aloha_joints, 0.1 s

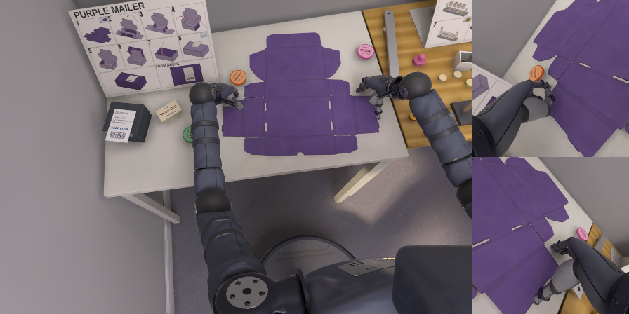R joints 31 22 -24 81 28 -72 5, 614 -222 840, -11 -3 -99, 97 23 -11, 96, tips 15 -12 123, 21 106 124, 4 106 125, -13 107 122, -28 104 102. L joints 40 14 -10 59 31 -70 -27, 667 251 836, -10 5 -99, -89 44 12, 0, tips 33 -78 95, 29 -110 121, 5 -41 64, -10 -38 59, -22 -37 55. Torso joints 751. Base. Camera 137 198 1772, 35 4 -94, -11 -99 -8
[0.699, 0.246, -0.180, 1.033, 0.537, -1.228, -0.465, 0.00, 0.033, -0.078, 0.095, 0.029, -0.110, 0.121, 0.005, -0.041, 0.064, -0.010, -0.038, 0.059, -0.022, -0.037, 0.055, 0.538, 0.392, -0.416, 1.419, 0.497, -1.250, 0.092, 1.00, 0.015, -0.012, 0.123, 0.021, 0.106, 0.124, 0.004, 0.106, 0.125, -0.013, 0.107, 0.122, -0.028, 0.104, 0.102, 0.751, 0.000, 0.000, 0.000]

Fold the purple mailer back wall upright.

[0.686, 0.250, -0.179, 1.056, 0.536, -1.237, -0.458, 0.00, 0.033, -0.078, 0.095, 0.028, -0.110, 0.122, 0.005, -0.041, 0.064, -0.010, -0.038, 0.059, -0.022, -0.037, 0.055, 0.534, 0.393, -0.417, 1.420, 0.500, -1.259, 0.093, 1.00, 0.015, -0.012, 0.123, 0.021, 0.106, 0.124, 0.004, 0.106, 0.125, -0.013, 0.107, 0.122, -0.028, 0.104, 0.102, 0.751, 0.000, 0.000, 0.001]
